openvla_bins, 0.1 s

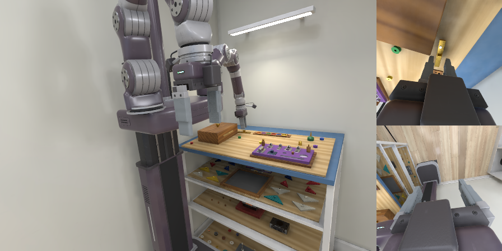R 29 -5 393, 11 97 23, -65 25 -72, 94. L 390 7 1285, 20 96 18, 54 -26 80, 28. Base. Camera 405, -11 -97 -23

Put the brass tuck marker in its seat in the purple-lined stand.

128 128 128 128 128 128 255 129 134 129 128 128 128 69 128 128 128
